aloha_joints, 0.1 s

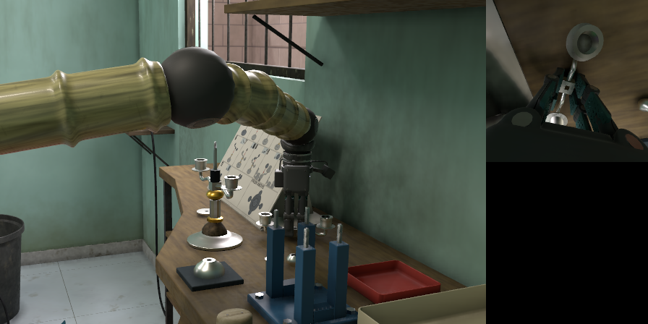R joints 101 12 65 63 -70 -75 -104, 931 10 847, 0 0 -100, -51 -86 0, 22. Torso joints 561. Camera 282 -1122 1259, 41 89 -20, 91 -41 1
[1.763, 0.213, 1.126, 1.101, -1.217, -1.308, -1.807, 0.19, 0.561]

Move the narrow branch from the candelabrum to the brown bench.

[1.758, 0.212, 1.120, 1.101, -1.215, -1.301, -1.799, 0.14, 0.561]
